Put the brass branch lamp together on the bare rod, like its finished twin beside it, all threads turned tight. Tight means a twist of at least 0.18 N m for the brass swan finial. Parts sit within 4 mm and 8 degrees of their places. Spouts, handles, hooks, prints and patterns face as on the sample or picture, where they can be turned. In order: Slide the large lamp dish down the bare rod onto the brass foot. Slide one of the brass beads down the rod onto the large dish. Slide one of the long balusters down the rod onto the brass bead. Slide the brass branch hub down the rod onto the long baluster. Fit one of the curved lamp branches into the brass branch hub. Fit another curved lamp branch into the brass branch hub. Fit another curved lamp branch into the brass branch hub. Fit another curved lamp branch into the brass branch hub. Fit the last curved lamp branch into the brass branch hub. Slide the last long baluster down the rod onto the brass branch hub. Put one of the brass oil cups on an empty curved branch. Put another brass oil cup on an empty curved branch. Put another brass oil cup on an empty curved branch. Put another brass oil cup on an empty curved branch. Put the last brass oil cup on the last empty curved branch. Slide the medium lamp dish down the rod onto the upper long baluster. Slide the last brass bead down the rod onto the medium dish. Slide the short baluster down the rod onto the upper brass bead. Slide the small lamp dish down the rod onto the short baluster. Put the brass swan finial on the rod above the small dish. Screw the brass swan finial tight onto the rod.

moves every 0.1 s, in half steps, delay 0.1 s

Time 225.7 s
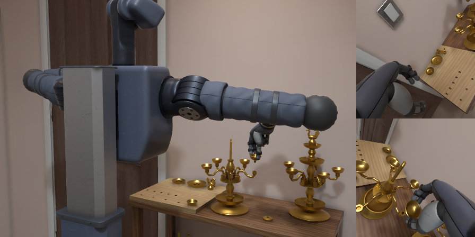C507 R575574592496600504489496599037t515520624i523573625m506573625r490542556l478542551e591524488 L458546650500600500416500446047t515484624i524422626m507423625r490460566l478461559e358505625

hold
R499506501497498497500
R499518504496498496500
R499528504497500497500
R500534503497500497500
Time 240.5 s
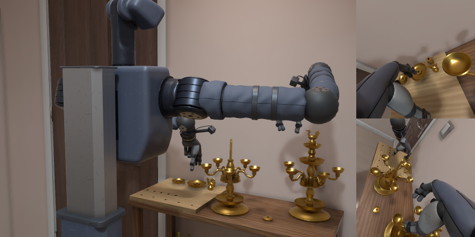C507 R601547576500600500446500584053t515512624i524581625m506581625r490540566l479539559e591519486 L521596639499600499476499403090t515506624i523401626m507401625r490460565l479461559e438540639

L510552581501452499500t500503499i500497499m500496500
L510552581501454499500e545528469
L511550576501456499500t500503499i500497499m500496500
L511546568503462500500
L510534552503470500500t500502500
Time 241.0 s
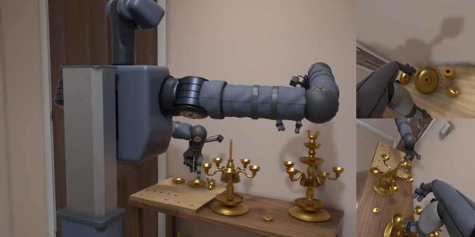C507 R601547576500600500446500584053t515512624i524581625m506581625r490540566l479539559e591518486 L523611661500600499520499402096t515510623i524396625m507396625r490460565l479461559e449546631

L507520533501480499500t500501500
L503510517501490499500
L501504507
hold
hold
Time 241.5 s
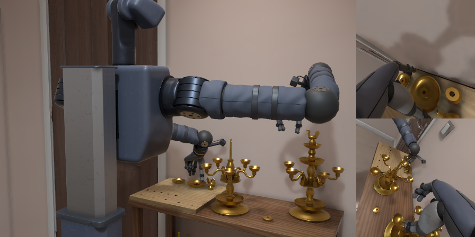C507 R601547576500600500446500584053t515512624i524581625m506581625r490540566l479539559e591518486 L524616669500600500537500407096t515512623i524395624m507394625r490460565l479461559e458547625

hold
L500508500
L500516500
L499526499
L499530499
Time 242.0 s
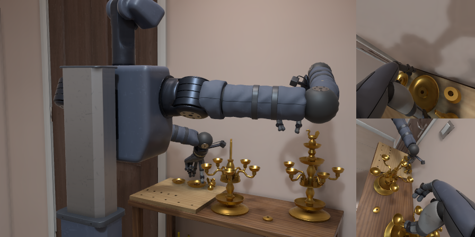C507 R601547576500600500446500584053t515512624i524581625m506581625r490540566l479539559e591518486 L525619669500600500536500407096t515512623i524395624m507394625r490460565l479461559e459548624

L499524501
L500516500
L500508500
L500502500
L500500500
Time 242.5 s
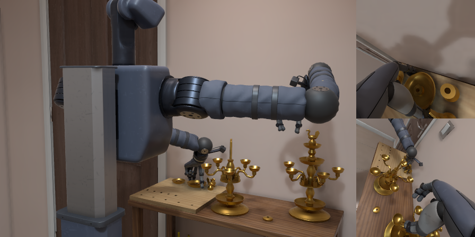C507 R601547576500600500446500584053t515512624i524581625m506581625r490540566l479539559e591518486 L524624669500600500536500407096t515512623i524395624m507394625r490460565l479461559e460550622

Lt500496501i500506501m499504500
Lt500495501i500507501m499505500
Li500506500m500505500
Lt500494500i500505500m500505500
Lt500494500i500505500m500505500
Lt500495500i500501500m500505500
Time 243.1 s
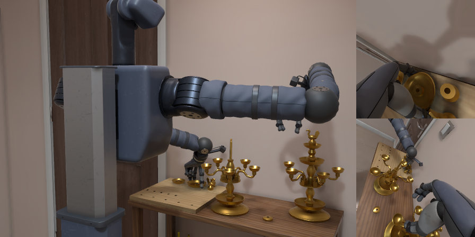C507 R601547576500600500446500584053t515512624i524581625m506581625r490540566l479539559e591518486 L525624669500600500536500407087t515505624i524404625m506401625r490460565l479461559e460550622

Lt500501500m500505500
Lt500498501i500502501m500501500
Lt500491501i500505501m500502500
Lt500484501i500507501m500504500r500500497l500499498
Lt501481501i499509501m500507500l501500497
Lr500500497l501499497
Lt501484501r500500497l501499498
Ll500500498
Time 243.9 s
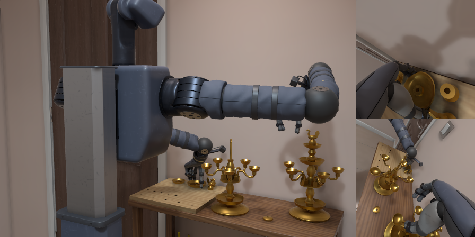C507 R601547576500600500446500584053t515512624i524581625m506581625r490540566l479539559e591518486 L525624669500600500536500407083t515502624i524404625m506404625r491460562l479461556e460550621

Lr499500497l500500498
L500496500
L500486500r500499497l500499498
L499472499500502500500
L496452490500514500500
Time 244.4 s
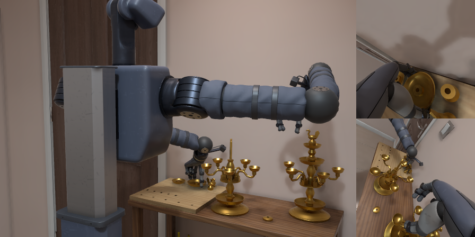C507 R601547576500600500446500584053t515512624i524581625m506581625r490540566l479539559e591518486 L525622669500600500536500407083t515502624i524404625m506404625r490459558l479459553e460550622

L494434480500526500500r499499498l500499498e446466554
L493420467500538500500e435452559
L494412455500548500500
L504408448499552501500
L517408443499550501500
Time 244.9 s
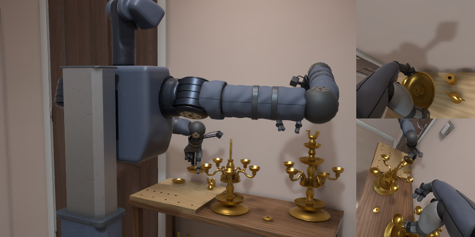C507 R601547576500600500446500584053t515512624i524581625m506581625r490540566l479539559e591519486 L524602661500600501504501400083t515502624i524404625m506404625r490458556l478458551e446540635

L531410438497548500500
L540412435499544499500
L543414432500544500500
L544418431499544501500e520464497
L543420429499544501500
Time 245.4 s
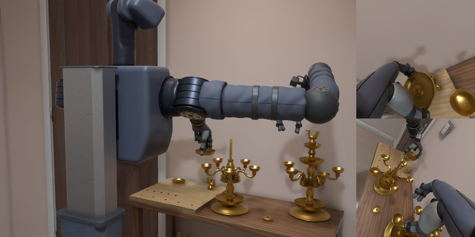C507 R601547576500600500446500584053t515512624i524581625m506581625r490540566l479539559e591519486 L533579643500600500461500408083t515502624i524404625m506404625r490458556l478458551e444527639

L540422429500546500500
L535426428499548499500
L533432425499550499500
L534438421500550500500
L538448417500548500500
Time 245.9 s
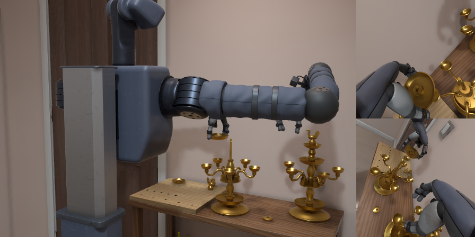C507 R601547576500600500446500584053t515512624i524581625m506581625r490540566l479539559e591518486 L544559623500600500424500435083t515502624i524404625m506404625r490458556l478458551e449517638

L540464421499542499500
L537478429499534499500
L527486451500524500500e525478483
L516492470500514500500e513476490
L507496487e504488496
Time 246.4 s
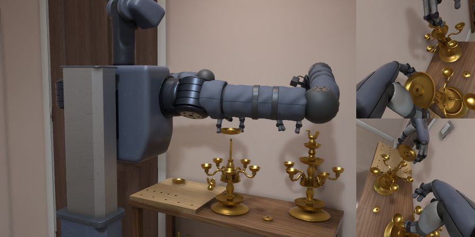C507 R601547576500600500446500584053t515512624i524581625m506581625r490540566l479539559e591518486 L553552605499600501407500463083t515502624i524404625m506404625r490458556l478458551e458511633

Le501496499
hold
hold
L497512500499500499500
L497522500
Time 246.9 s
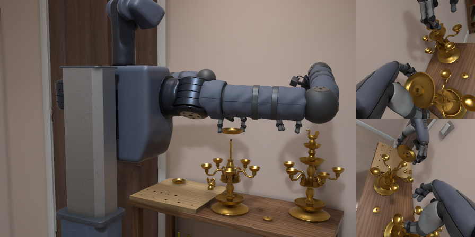C507 R601547576500600500446500584053t515512624i524581625m506581625r490540566l479539559e591518486 L554552604500600500407500464083t515502624i524404625m506404625r490458556l478458551e458510632

L499522501
L500518500
L500516500
L499512499
Lt499484501r500499500
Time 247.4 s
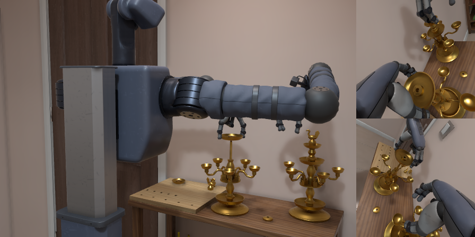C507 R601547576500600500446500584053t515512624i524581625m506581625r490540566l479539559e591518486 L554558604500600499407500464083t515502624i524404625m506404625r490458556l478458551e458513633

L499500501
hold
hold
L499506499
L499518499t502484501
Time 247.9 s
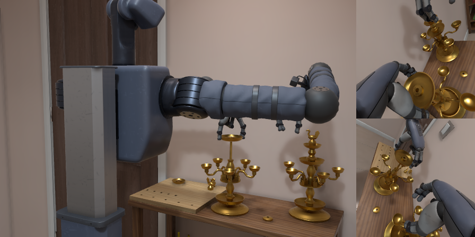C507 R601547576500600500446500584053t515512624i524581625m506581625r490540566l479539559e591518486 L553558604500600500407500464083t514502624i524404625m506404625r490457556l478458551e458513633

L499532499
L500544500
L500556500
L500558500
L499546499
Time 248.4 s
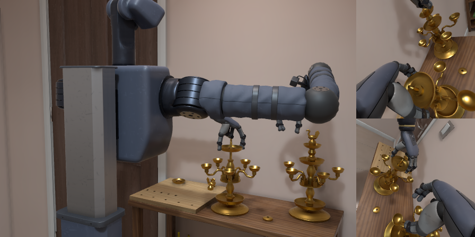C507 R601547576500600500446500584053t515512624i524581625m506581625r490540566l479539559e591518486 L553570604500600499407500464083t515502624i524404625m506404625r490457556l478458551e458519633

L499530499
L500518500
L500514500
hold
hold
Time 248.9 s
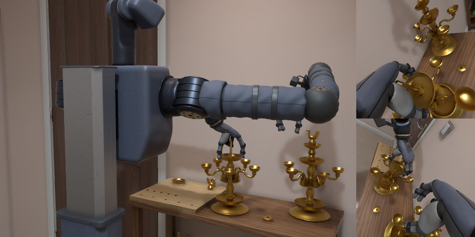C507 R601547576500600500446500584053t515512624i524581625m506581625r490540566l479539559e591518486 L553578604500600499407500464083t515502624i524404625m506404625r490457556l478458551e458523632

hold
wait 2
Re500510503
hold
Re501520507 Le499500499
Re500524508
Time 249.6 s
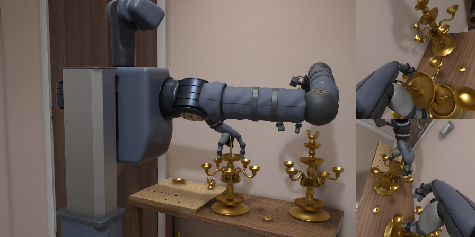C507 R601546576500600500446500584053t515512624i524581625m506581625r490540566l479539559e591520486 L554578604500600500407500464083t515502624i524404625m506404625r490457556l478458551e458524632

Re500524508
Re500528511
Re500532514
Re500534517
Re499534516
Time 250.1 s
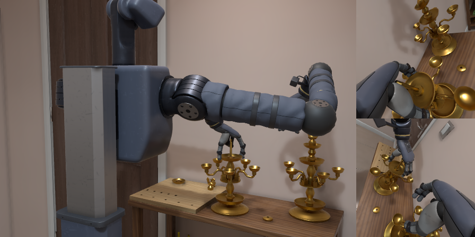C507 R601547576500600500446500584053t515512624i524581625m506581625r490540566l479539559e591527489 L554578604500600499407500464083t515502624i524404625m506404625r490457556l478458551e458524632

hold
hold
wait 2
Rt500498500i499503501m500497499
Rt500491501i497511501m499481490
Rt500482500i494519500m499466470
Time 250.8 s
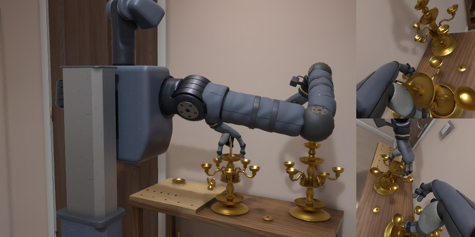C507 R601547576500600500446500584054t515511624i523583626m506578624r490540566l479539559e591531491 L554578604500600499407500464083t515502624i524404625m506404625r490457556l478458551e458524632

Rt500480499i494519498m500470461
Rt500485498i495512497m501485464
Rm501497480
Rm500499491
Rm500500497
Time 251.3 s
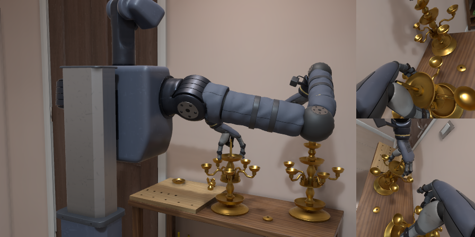C507 R601547576500600500446500584070t515489623i516603625m506544577r490540566l479539559e591531491 L554578604500600499407500464083t515502624i524404625m506404625r490457556l478458551e458524632

Rt500501500i500502499 L497500500t501487501i499508501
R501504504t500501500 Lt500494500i500503500m500503500
R504512510499502501500t500502501i500501500 L500500500t500501500i500499500m500499500
R510526518497506503500 L500500500t500502500i500498500m500498500
R511542525497510506500t500503501i499500500 Lt500503500i500497500m500497500
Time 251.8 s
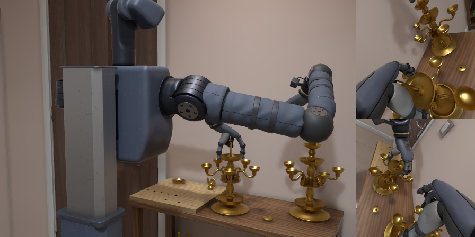C507 R602548577499600499447500585068t515490623i515602625m506544574r490540566l479539559e591532493 L553578604500600500407500464086t514504624i524403625m506403625r490457556l478458551e458524632

R507554518496512507500 L500492500t500503500i500497500m500496500
R497560506496512507500t500504501i500497501 L499480501t500507499i500495500m500493500r500500503l500501503
R486560491497510506500t500504501i500497501 L487474504i500495500r500501504
R476558479499510504500t500502500i501500500 L472476511500498500500t501503500r500502507l501502506
R472556472499510504500t500504500i500498500 L449478523500496500500l500501503
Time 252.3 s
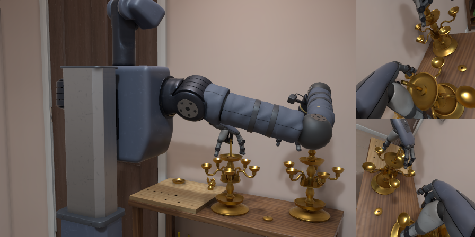C507 R601564579492600496456500590062t515494625i515599626m506544574r490540566l479539559e590536492 L552574605500600500407500463096t514511623i524396625m506396625r490458559l478459554e457522633

R468556467497508506500 L425480535500494500500r500500503l500500503
R465554467499506504500t500504500i500500499e494412449 L412484542500494500500r500500502l500500502
R463550472499504504500t500503500e501358473 L408488544500494500500r500500502
R462552473499506504500t500503499i500497498e501360499 L405490546500494500500e405498532
R463558472499508504500t500503500i500504499e496414504 L398494551500492503500r500500501l501500501e395500522
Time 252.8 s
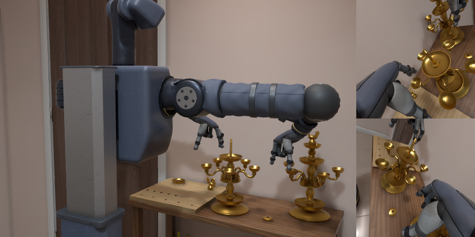C507 R590581570487599495463500593053t515501625i515593627m506544574r490540566l479539559e588509479 L528569616501600500409501458096t515511623i524397625m506395625r490459565l478460558e432519644

R466560472499508504500t500503500i500503499e496468499 L394500552500490503500
R465564476499508507500i500502499e500500500 L395502551500492500500
R468566484499508507500t500504496i500491496e503524500 L394504549499492501500
R473568493499508504500t500504494i500491493e503554497 L391508549500492503500l500501501
R483570506499508504500t500504493i500493492 L397510546501492501500
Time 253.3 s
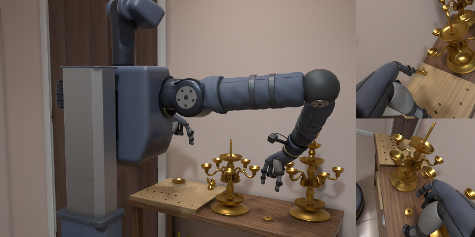C507 R582597565482598494469500595045t516506623i515589624m506544574r490540566l479539559e588507479 L501570629501600500413500451096t515511623i524397625m506395625r490459566l479460559e406519646

R494570517499508504500t500503494i500496493 L409508539500492500500
R506574525499508504500t500505491i500496493 L431506530499494501500
R514574534499508504500t500504495i500498498 L455506520
R517572537499508504500t499505499i500497500m500500499r500500499l500500499 L477504511
R518562538499506504500t500503496i500497495m501500500r500500501l500499500 L492502506
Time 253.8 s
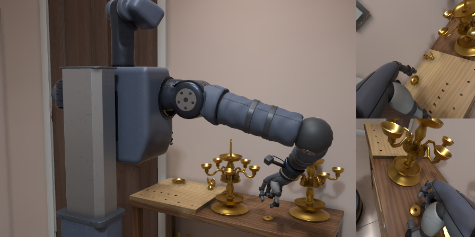C507 R582616571477597494477500597035t516513612i515582614m506544574r490540566l479539559e585537479 L481571638500600500415500447096t515511623i524397625m506395625r490459566l478461560e381520640

R514548531500504503500t500502499i500498499m500500499r500500499l500500499 L497502503500498500500
R510532521t500499498i500501497m500500501r500500501l500500501
R504518510500502500500t500499501i500500499
Rt500502500i500497498m500500498r500501499l500500499
Rt500499500i500501500m500500499r500501500l501500500
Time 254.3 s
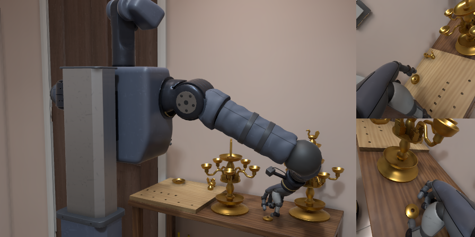C507 R585626577474597495480500598032t515514610i515579610m506544574r490540566l479539560e582553486 L481572638500600500416500446096t515511623i524397625m506395625r490459566l478461560e380520639

R500500500t500502500i500498500m500500499r500500499l500500499
Rt500500497i500500497m500500501r500500501l500500501
R500504500t500501500i500499500
R500510500t500503499i500497499m500500499r500500498l500500499
R500520500t500500499i500500499m500500501r500499500l501500500
R500528500t500502498i500498498m500500499r500500499l500500499
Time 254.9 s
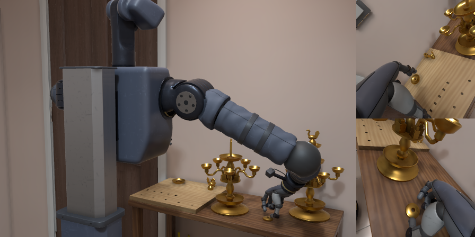C507 R585628577475597495480500598028t515517609i516576609m506544573r490540565l479539559e582554486 L481572638500600500416500446096t515511623i524397625m506395625r490459566l478461560e380520639

R499528499500502500500t501499498i500502499m500500501r500500501l500500501
R499522499
R500514500
hold
Rt499499500
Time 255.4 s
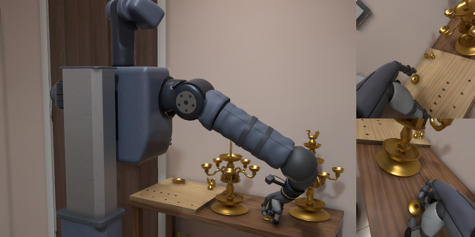C507 R585633577475597495481500598029t517517607i516578608m506544574r490540566l479539560e580558488 L481572638500600500416500446096t515511623i524397625m506395625r490459566l478461560e380520640

hold
Rt500505500i501495500
R499506499
Ri501495500
Rt499504500i500495500
Ri500495500
Ri500495500
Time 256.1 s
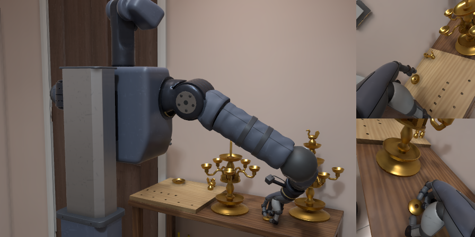C507 R585633577475597495481500598022t517520606i517572608m506544574r490540566l479539560e580558488 L481572638500600500416500446096t515511623i524397625m506395625r490459566l478461560e380520640

Rt499499500i500499500
Rt500503499i501497498m500500498r500500499l500500498
R500504500t500506499i501495498m500500497r500500497l501500497
Rt500507499i501494498m500500497
Rt500507499i501492498m500500497r500500497l501501497
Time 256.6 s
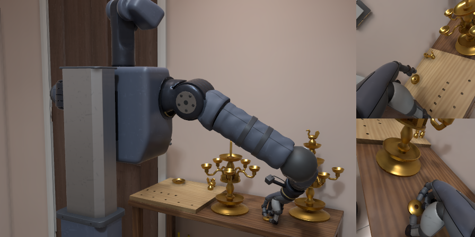C507 R585634577475597495481500598019t517522606i517569607m506544572r490540564l479539557e580558488 L481572638500600500416500446096t515511623i524397625m506395625r490459566l478461560e380520640

Rm500500497r500500497
Rt500507498m500500497r500500497l500500498
Ri501492497m500500497r500500497l500500498
hold
R499498499m500500497r500501497l500501498
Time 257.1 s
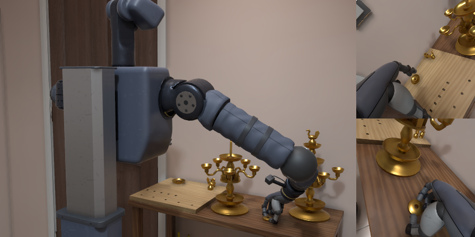C507 R585634577475597495481500598018t518523606i517569607m506544567r490540559l479540554e580558488 L481572638500600500416500446096t515511623i524397625m506395625r490459566l478461560e380520639

R499488499
R493470496t499505499i501492498m500500497l500501498
R484446487500502500500t499502499i501495499m500501498r499501499
R473424476500506500500m500501499r499502499
R463408466500506500500i501494498
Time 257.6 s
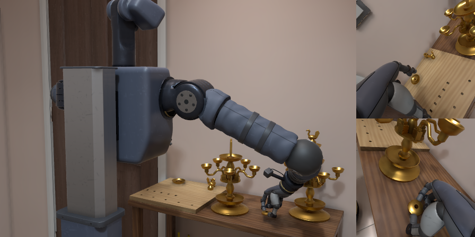C507 R582625575475597495482500598018t517523607i517569608m506544563r490541557l478541551e582552484 L481572638500600500416500446096t515511623i524397625m506395625r490459566l478461560e380520639

R458398466500508500500t500503498i501493497
R455392472500508500500t500504498i501492497
R458390483499508501500t500505498e518316518
R463388497499508501500t500506498i501491496l500501500e500338523
R470386513500508500500i502491496e486372517
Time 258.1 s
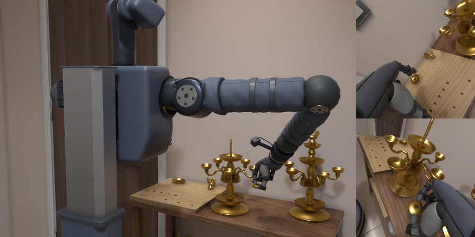C507 R571596568475597497490501599018t517523606i517569608m506545563r490543556l478541551e588511479 L481572638500600500416500446096t515511623i524397625m506395625r490459566l478461560e380519640

R474390528499510501500e482400518
R476396547499510501500e483416531
R476406564500510500500t501506498e486424548
R472418579500510500500e486424571
R466432590500510500500e480422593
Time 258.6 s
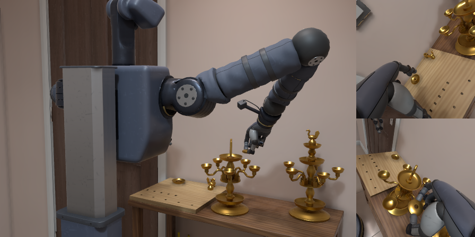C507 R564568580475597499499501600018t517523607i518569608m506545563r490543556l478542551e584482488 L481572638500600500416500446096t515511623i524397625m506395625r490459566l478461560e380519640

R462450592499508501500e476430603 L500500500
R463464585500506500500
R470474566501506501500
R480484542
R491492523503502500500
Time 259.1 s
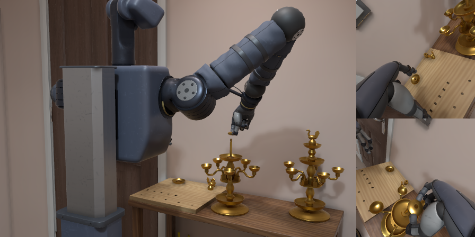C507 R554557602475597499506502600018t517523607i518569608m506545563r490543556l478542551e577464513 L481572638500600500416500446096t515511623i524397625m506395625r490459566l478461560e380519640

R499496507
R501498501
hold
hold
R501510499501502501500
R501520499
